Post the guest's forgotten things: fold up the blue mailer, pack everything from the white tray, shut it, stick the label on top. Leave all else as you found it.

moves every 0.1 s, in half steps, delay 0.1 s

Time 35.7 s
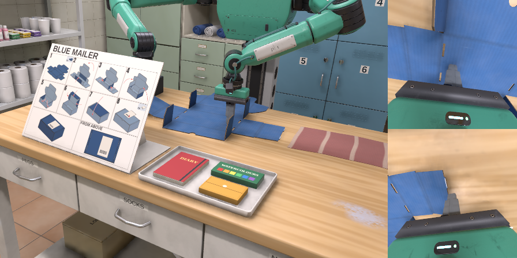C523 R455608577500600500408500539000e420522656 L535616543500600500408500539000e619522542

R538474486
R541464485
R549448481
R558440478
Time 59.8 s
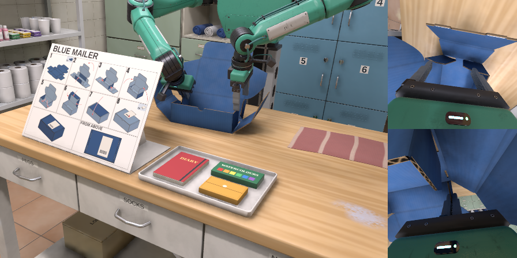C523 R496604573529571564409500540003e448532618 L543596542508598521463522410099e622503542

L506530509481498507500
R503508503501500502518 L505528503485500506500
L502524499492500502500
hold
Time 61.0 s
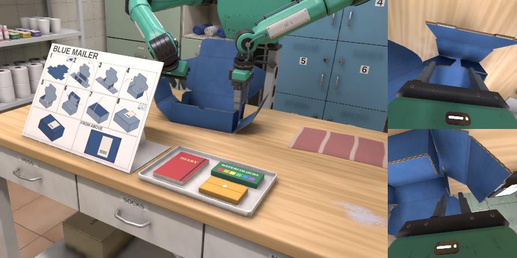C523 R488589567525577559408500539031e445522619 L543599542502600507463507407081e624500542

R399470546e438464569 L499528490490500503500
R397498549 L500526494488500503493
R410510543504500499500 L500528494488500503500
R438508531 L501528496488500503500
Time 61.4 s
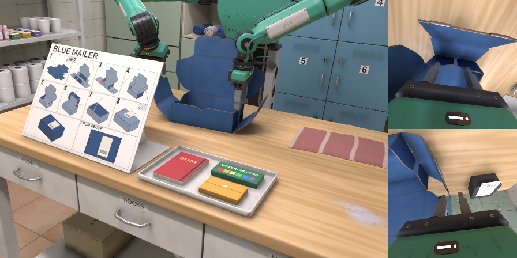C523 R467581576521583552407500538031e431514634 L542599540500600501463501407062e623499542

R467502517
R491500505
hold
hold
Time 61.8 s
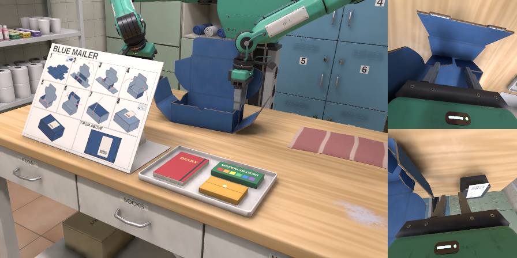C523 R459582581522582553407500537031e428514639 L542599539499600497463496407063e623498542

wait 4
R501500498
hold
hold
hold
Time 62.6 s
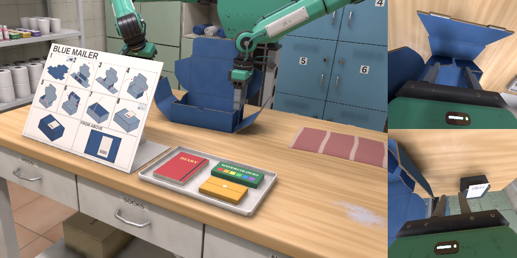C523 R459583580521582553407500537031e428514639 L542599539499600497463496407063e623498542

R507518496
R514536492
R520550490
R528550488500500500509
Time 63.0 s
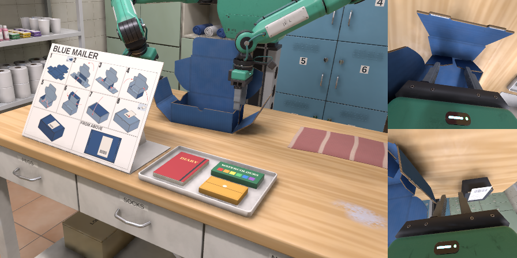C523 R460587579521582553407500537031e429516637 L542599539499600497463496407063e623498542

R558516478
R588476466500500500513
R588466466
R569480473
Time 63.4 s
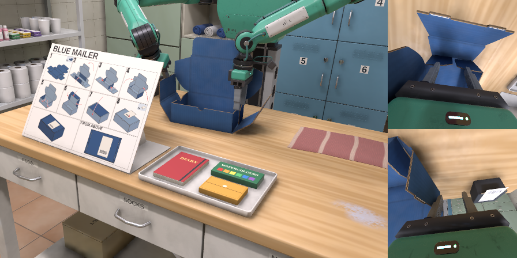C523 R474589574522582553407500537049e434519631 L542599539499600496463496407063e623498542

R558494478
R556502478500500500516e532502466
R541510485e526504474 Le494510500
R525516491500500500509e517508485
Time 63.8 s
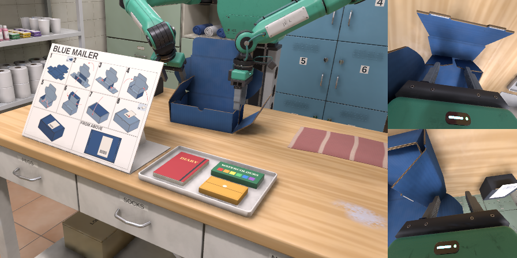C523 R486588569521582553407500537065e440519623 L542599539499600496463496407062e623499542

R510522497
R506528498 L505526503500500500508
R514534496 L505524505
R521538492500500500492 L506522507
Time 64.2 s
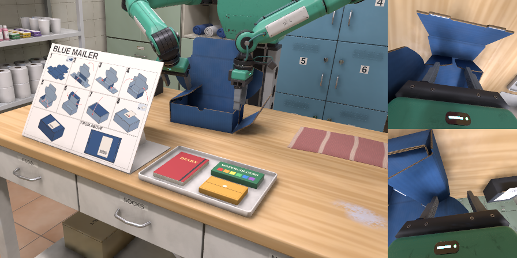C523 R489592568522582553407500537074e443521621 L542599539498600496463496407069e623498542

R519544495
R514546496501500502473
R508542498
R504540501501500502489 L505524505
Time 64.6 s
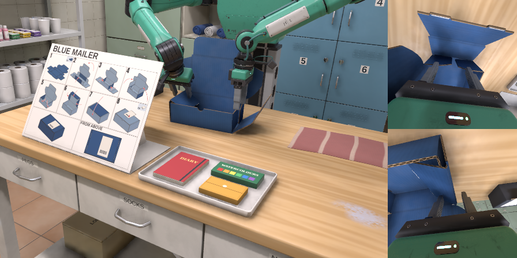C523 R493601566522582553407501537047e446526618 L542599540498600497463497407069e623498542

R507542502
R509540504
R509536504
R502532501498500501477
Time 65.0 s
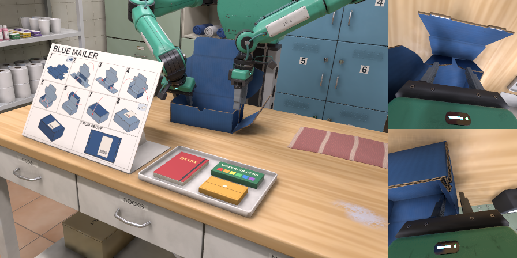C523 R495609566522582554407500537036e449530617 L542599540498600498463497407069e623498542

R497524503
R495518505500500500490
R499516504500500500492
R499510502
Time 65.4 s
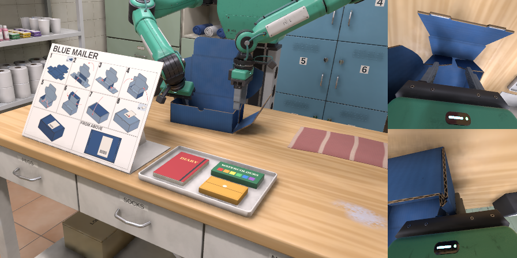C523 R493611566521582553407500538013e450532617 L542599540499600497462497407069e623498542

R499504502
R497496503500500500495
R495490505
R495486505
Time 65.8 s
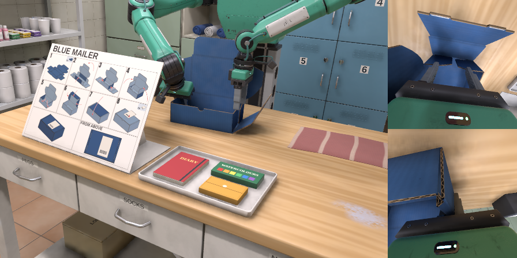C523 R493611566522582553407500538009e449532617 L542599540499600498462497407069e623498542

R495488504
hold
hold
hold
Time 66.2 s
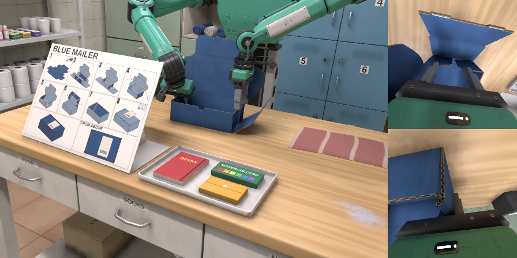C523 R493610567521582553407499538009e448531618 L542599540498600498462497407069e624498542

R498508501
R499520498
R502528499
R502534499
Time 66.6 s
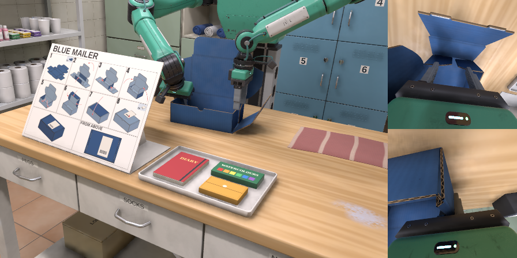C523 R493612567522582553407500538009e449532618 L542599540499600497463497407069e623498542

R500542500
R500546500502500499506
R501542504
hold
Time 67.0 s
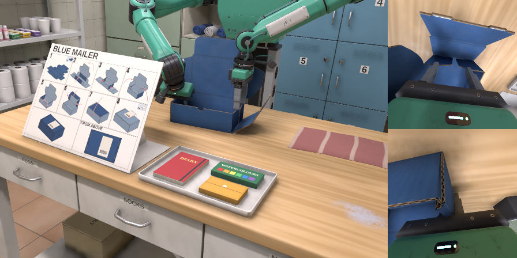C523 R493614566520585549407500538010e449533618 L542599540498600497463497407069e623499542

R504534507
R504530507 L504524501496500501500
R504516507
R504502507
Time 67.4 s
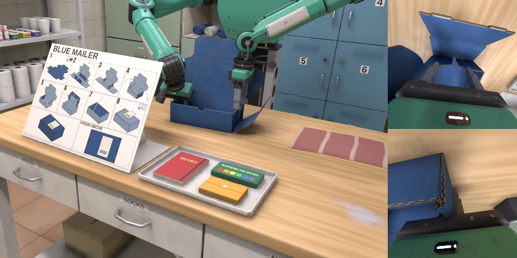C523 R493614566520586548407500538010e449533618 L542599540498600497463497407069e623499542

R504500507
hold
R505502505
hold
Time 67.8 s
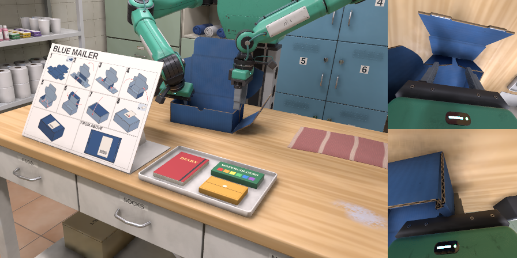C523 R493613566520584550407500538010e448532618 L542599540498600497463497407069e624498542

R503502503
R503498503
R503492503508498498510
R503488503508498498504
R502488501
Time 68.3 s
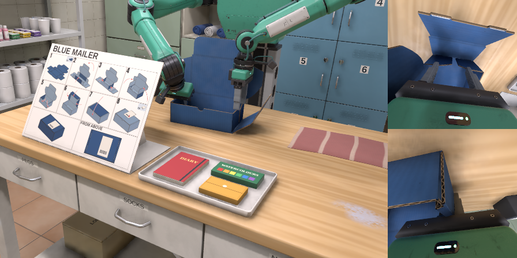C523 R493613566521583551407500538013e448532618 L542599540498600498463497407069e624498542

R502494501
hold
hold
hold
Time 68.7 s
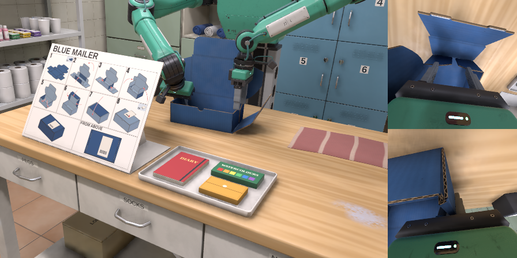C523 R493611567521582553407500537014e449532617 L542599540498600497463497407069e624498542

hold
hold
hold
R501500502
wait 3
R498502501500500500486
R498506501
hold
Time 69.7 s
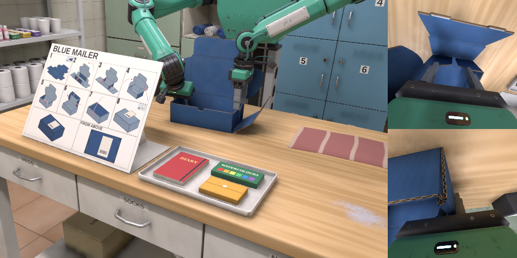C523 R493612567521582553407500537011e449532617 L542599540498600497463497407069e624498542

R499508502
R499510502
R499514502
R499524502
R499534502
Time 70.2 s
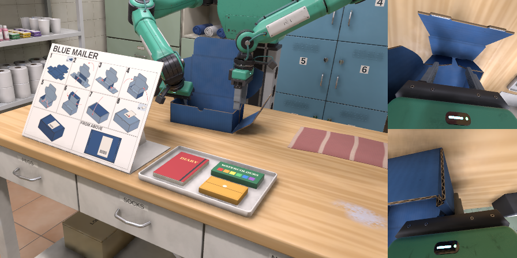C523 R493612567522582553407500537009e449532617 L542599540498600497463497407069e623498542

R499546502
R499554502500498500500
hold
R500544508
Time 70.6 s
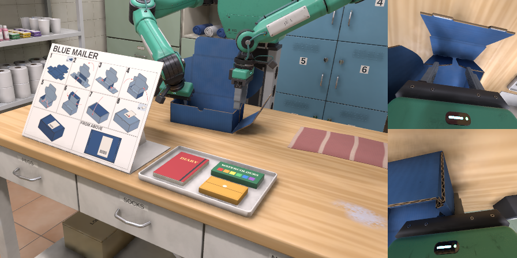C523 R493613566520584550407500538010e449533618 L542599540498600497463496407069e623499542

hold
hold
hold
R501540510512498497510
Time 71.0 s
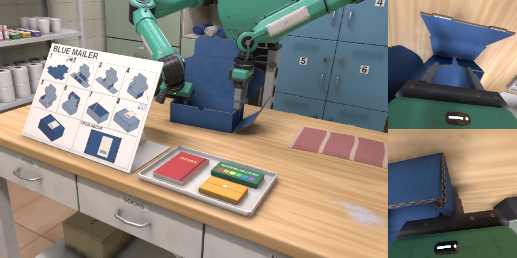C523 R493614566520585549407500537009e449533618 L542599540498600497463497407069e623499542

R501542510512498497505
hold
R503538510
hold
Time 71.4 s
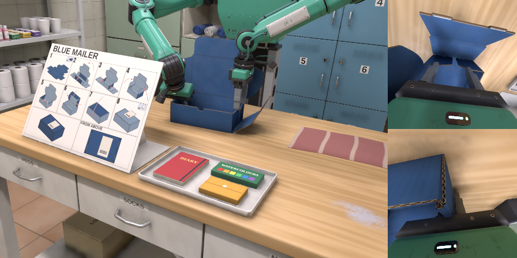C523 R493615565520586547407501537014e448533618 L542599540498600497463497407069e623499542

R501536512519498495500
R501536512519498495512
hold
hold
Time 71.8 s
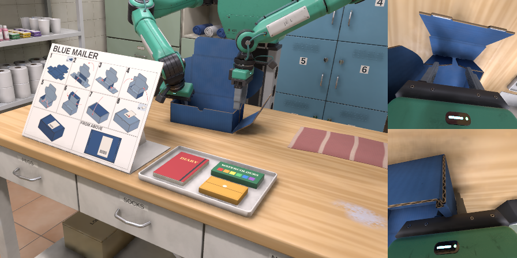C523 R493615565520587546407502537026e448533619 L542599540498600497463497407069e623499542

R502536514
R502532514
R502518514
R502500514
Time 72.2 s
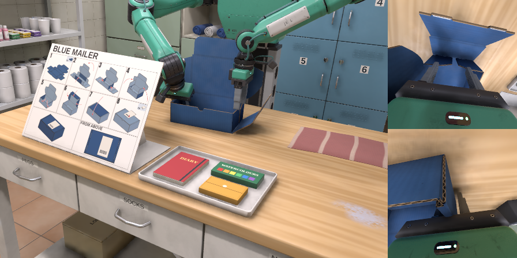C523 R493615565520587545407502537026e448533619 L542599540498600497463497407069e623499542

R501486512
R503476510
R504478505510500497500
hold
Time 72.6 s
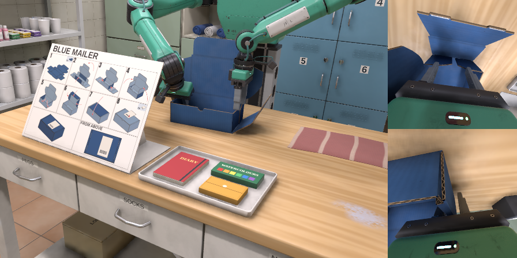C523 R492612566521583551407501537026e448532618 L542599540498600497463497407068e624498542

hold
hold
hold
R501508502500500500488 L506490492503516497471
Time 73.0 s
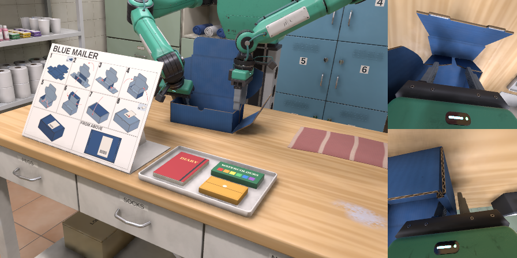C523 R493610567521582553407500537026e448532618 L542599539498600497463497407069e624498542

R501516502500500500474 L509458481510532497500e511488501
R501518502 L515436473516550500500
R501518504 L528436480523564500500
L537448484527570499500
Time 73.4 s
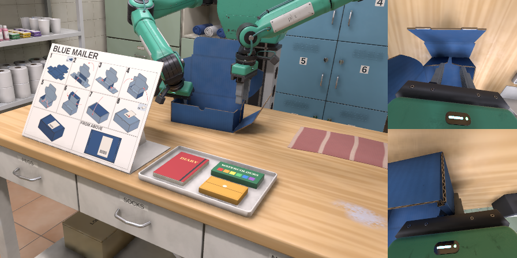C523 R493612566522582553407501537009e449532618 L544592536500600505444504417040e627496542

L540458487529570500490
L547468489530570504500e525516499
L554476494531568508500e529518500
L565490497534568511500e535530501
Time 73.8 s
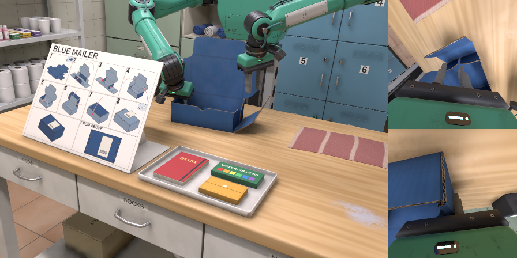C523 R493612566521582553407500537009e449532617 L552582533507597524411516458030e634499542

L572502499537566515500e535538501
L576508498538564517500e532536502
L574508498538562517500e523532502
L562506500531550514500
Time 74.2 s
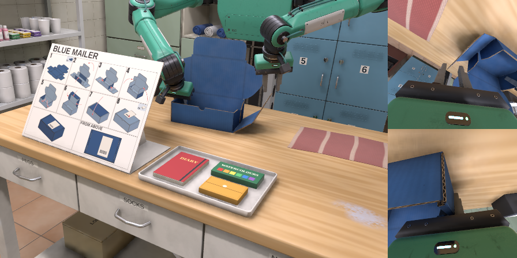C523 R493612566521582553407500537009e449532617 L567581532513589543401511508030e642505542

L546504500524538510500
L523502500511520503500
hold
hold
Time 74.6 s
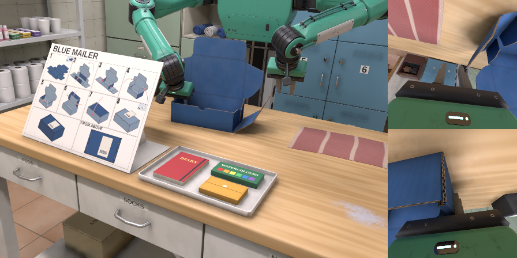C523 R493612566521582553407500537009e449532617 L578582532521582553407500537030e645509543

L498500501500500500500
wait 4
L496500501
hold
hold
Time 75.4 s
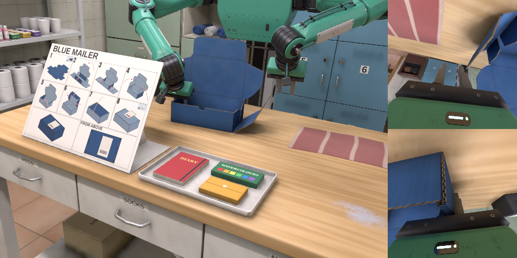C523 R493612566521582553407500537009e449532617 L577582532521582553407500537030e645509543

hold
L492518510500498500500
L487540520
L490560517e482530496
